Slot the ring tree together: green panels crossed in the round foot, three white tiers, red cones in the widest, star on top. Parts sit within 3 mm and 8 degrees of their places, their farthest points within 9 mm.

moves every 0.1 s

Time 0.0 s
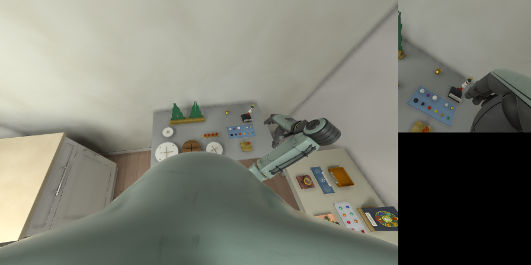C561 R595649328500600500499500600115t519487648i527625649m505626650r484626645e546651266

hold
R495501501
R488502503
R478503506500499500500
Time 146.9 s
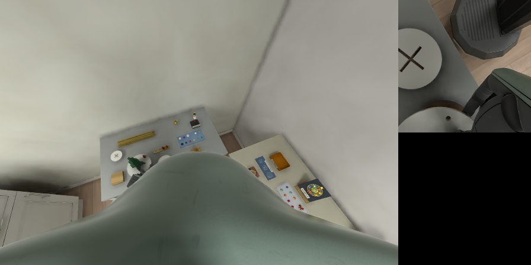C561 R410728296444557560539582458006t520538648i521574651m508552589r487548580e506664240

R500500500
hold
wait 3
R504500496
R508500491
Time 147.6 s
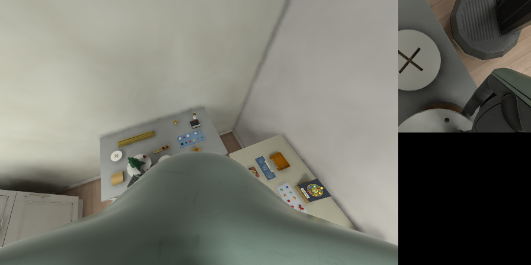C561 R411728295444557560539582458006t520538648i521574651m508552589r487548580e507664239

R512496487
R515491485
R514485486
R511481488
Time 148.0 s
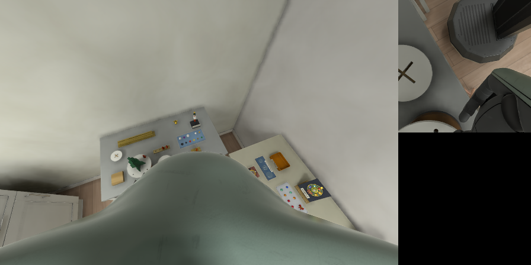C561 R417723289444557560539582458006t520538648i521574651m508552589r487548580e514663237

R507482492
R505488495
R502494497
hold
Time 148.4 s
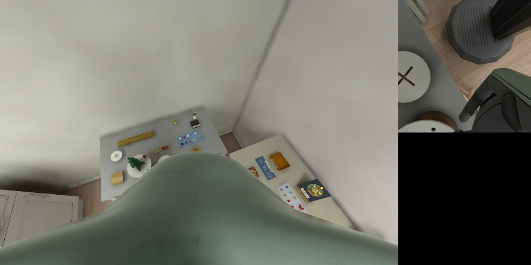C561 R419719286444557560539582458006t520538648i521574651m508552589r487548580e517663236

hold
hold
R504502502499503499500t499496501i499504500
R509504505498507499500t499495501i499505500
R515506508497511498500
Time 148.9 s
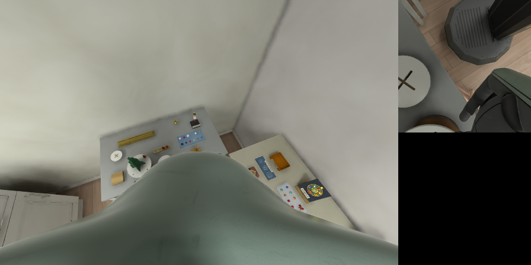C561 R420720287446558561538581456009t520536649i521576650m508552589r487548580e517663236

R519509510496514498500t500498500
R520510511496516498500
R522510511496517497500
R521509511496517497500
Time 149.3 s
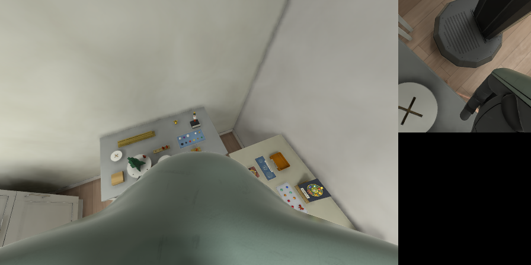C561 R429724292462563568529577444013t519534649i520579651m508552589r487548580e516663235

R521509512496517498500
R520510512496516498500
R519509511496515498500
R515506508497512498500
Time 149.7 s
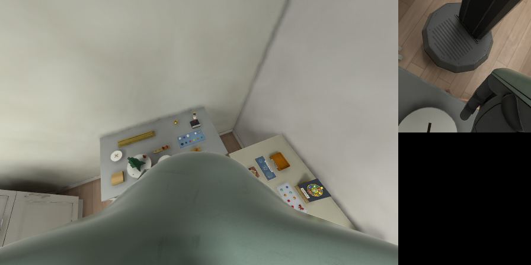C561 R440729298484569570515572432013t519534649i520579651m508552589r487548580e514663234

R510504505498508498500
R505502503
R501501501500501500500
hold
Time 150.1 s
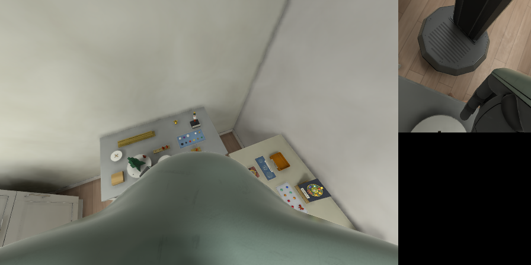C561 R443730299490571570510571430013t519534649i520579651m508552589r487548580e513663234

hold
R500506500
R500514501
R500519502
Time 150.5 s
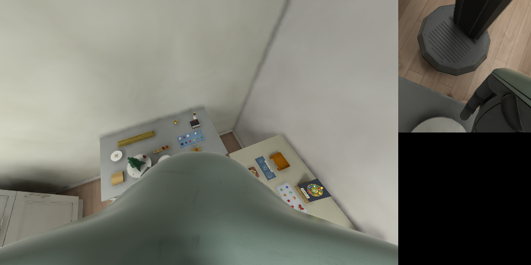C561 R443733299490571570510571430013t519533649i520579651m508552589r487548580e513663234

R499519503
R499513508
R498506513
R498502514
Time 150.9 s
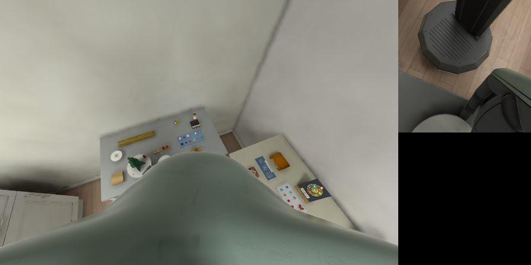C561 R443739304490571570510571430013t519534649i520579651m508552589r487548580e510664236

R499501511
R499500507
hold
hold
hold
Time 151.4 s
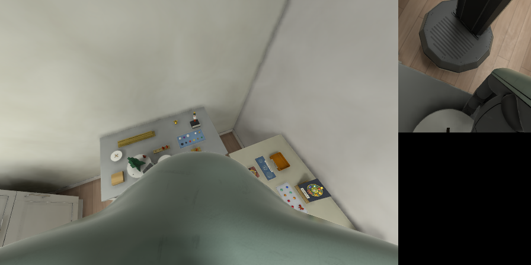C561 R442739306490571570510571430013t519534649i520579650m508552589r487548580e508664237

hold
Rt500503500i500497500
Rt500507500i501493500
hold
Rt500506500i501493500
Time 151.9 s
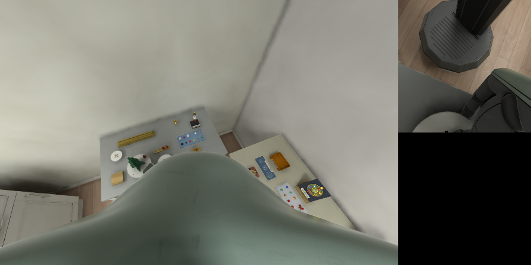C561 R442739306490571570510571430004t519540649i521572651m508552589r487548580e508664237

Rt500505500i501493500
Rt500503500i500495500
Rt501510497i501490497m500500499r500500499
Rt502520492i503482492m500500496r500500496
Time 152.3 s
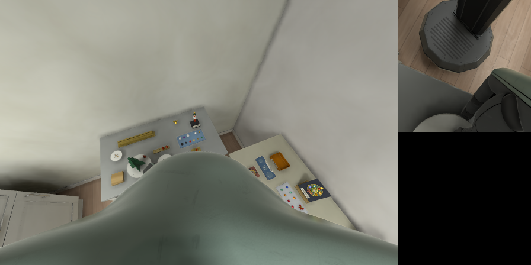C561 R442739306490571570510571430000t519541649i522567651m508552589r487548579e508664237

Rt503527489i504476489
R501500498505500501500i504480490m500500496r500500496
R501501496510500502500i504482492m500500496r500500497
R501501496513500503500t503526490i503483493m500500496r500500497
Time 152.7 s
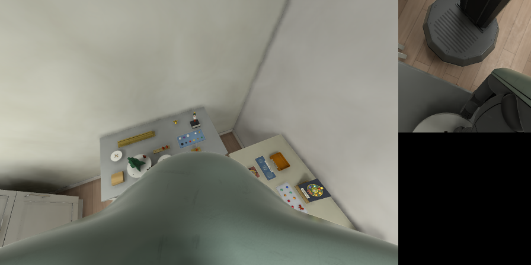C561 R442738306489562577508578438000t520543648i525564649m508552583r487548574e512663235

R501500496515501503500m500500496r500501497
R501499496516501504500i501481491m500500496r500501497
R501498497517501505500t504519493i504479491m500500496r500501497
R501497497517501505500
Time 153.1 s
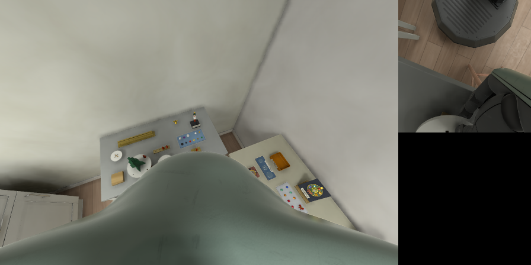C561 R443737305487540591502592460000t520547647i528564649m508553578r487550570e520662233

R500495497516501505500m500501498r500501498
R500492497515500506500t503520492i497480490m500501498r500501498
R500490498515500507500
R501490499512501506500t507520493m500501499r500501499
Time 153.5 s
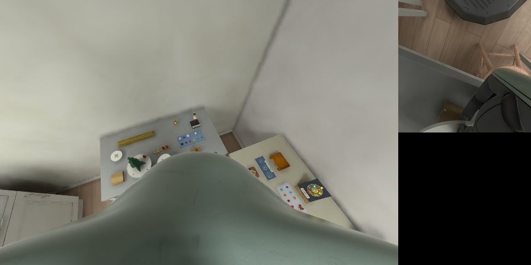C561 R443732304486517598493598482000t515547647i522563649m508554576r487551568e526661235

R500491499508500504500t510521492i503482492
R500495499505500502500
hold
R500500500t510522491
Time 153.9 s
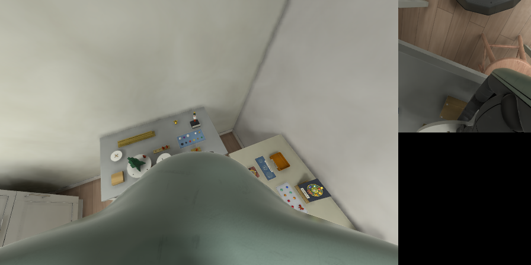C561 R443730304486510598490599488000t516547647i522563649m508554575r487551567e527661237

hold
R500498500
R499493500499500501500
R497486499498501501500t511522491
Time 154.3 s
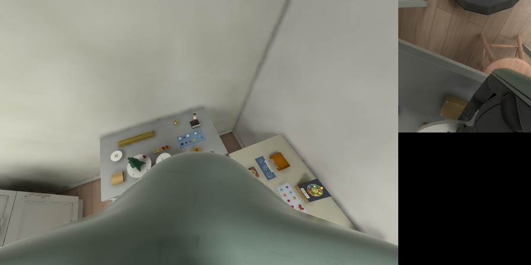C561 R442729304486511598489599487000t516547647i522563649m508554575r487551567e528661236

R495476498498502501500
R493467497498503502500
R492459497497503503500
R491454497496503503500
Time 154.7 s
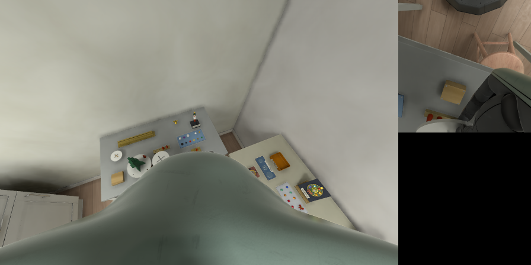C561 R439712303489516598485597483000t517547647i522563649m508554575r487551567e529660236

R489452497496504503500
R485452497496506504500t511523491
R479454498495507505500
R474457499493507506500
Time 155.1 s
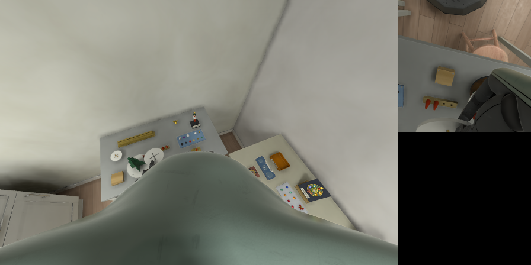C561 R432692301495524597477594476000t518547647i522564649m508554575r487551567e522662237

R467462499491509507500
R462468499490510508500t512523491i503483493
R459474500490510508500
R458479501490510508500
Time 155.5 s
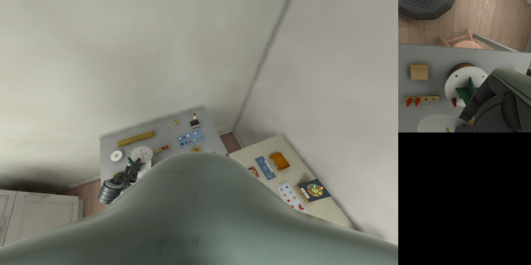C561 R418681300504537593464587467000t519547647i522564649m508554575r487551567e500664242

R458482501489510509500
R460484500489510509500
R465490495491509508500
R471496490492507506500
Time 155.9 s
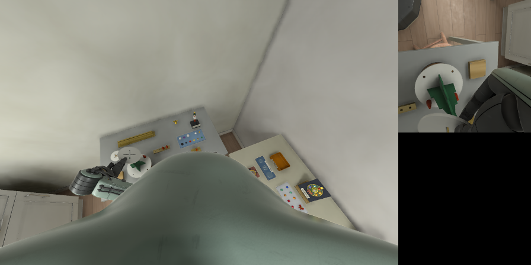C561 R400675298513553584447575461000t519547648i522564649m508554575r487551567e479661246

R481500489494504504500
R489501491497502503500
R496501495499501502500
R499501499
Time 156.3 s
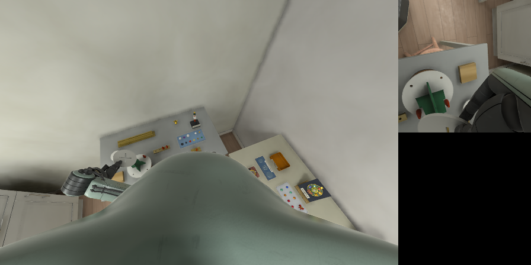C561 R395675295514557581443571460000t519547648i522564649m508554575r487551567e474660247

hold
hold
R501502502499497496500
R503505504498494492500
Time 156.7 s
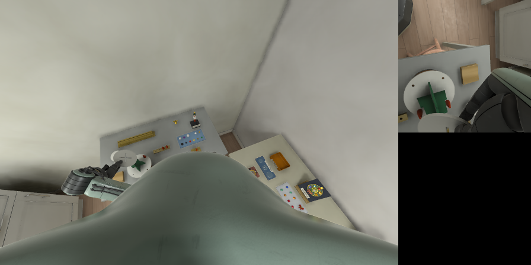C561 R396676296513557581447573457000t519547648i522564649m508554575r487551567e474660248

R503507506498491489500
R503508506498490487500
R503507505498492488500
R502506504499494491500
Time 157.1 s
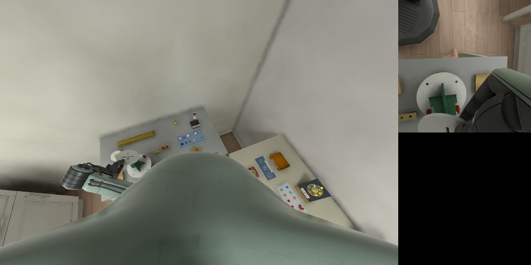C561 R397680298513557581467579449000t519547648i522564649m508554575r487551567e470658249

R501505502499497495500
R500505500
R500504499500500500500
R499501497
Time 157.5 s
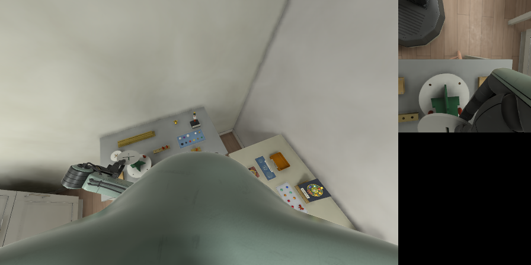C561 R397681299513557581470580448000t519547648i522564649m508554575r487551567e469658250

R498499496
R498500495501500500500
R498505495506500497500
R498509495512500495500
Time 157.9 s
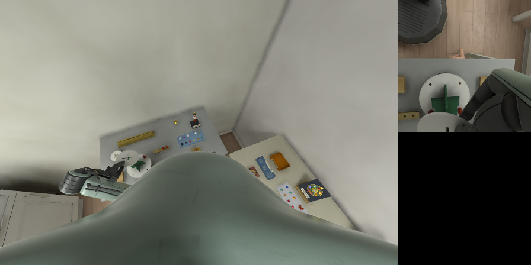C561 R396682297514554583471583451000t520547648i522565649m508554575r487551567e469658248

R498510494516500493500
R498510495516500493500
R498509496515499494500
R499509497514499494500
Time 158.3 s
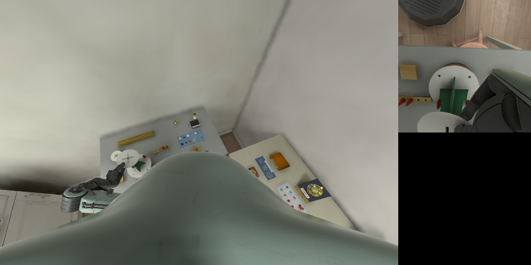C561 R396685296518531593481594473000t520547648i522565649m508554575r487551567e469658244

R500510498513500495500
R500510499512500495500
R500510500511500495500
R501509502509500496500t511523490
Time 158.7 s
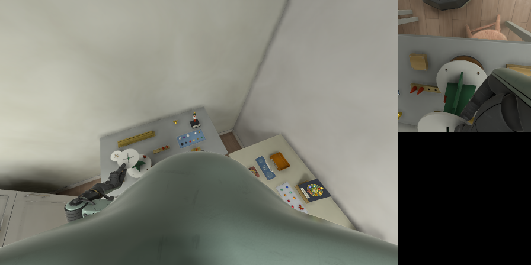C561 R395689296520511597489599491000t520547648i522565649m508554575r487551567e468658242

R502508502
R501506501
R501503500500499500500
hold
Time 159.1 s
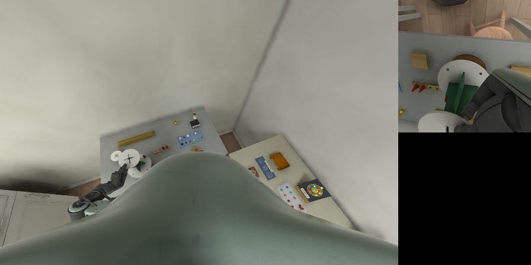C561 R396691296520506598490599495000t520547647i522565649m508554575r487551567e468658241

R500500500
hold
Rt508517493i503486494
Rt503506498i501495498
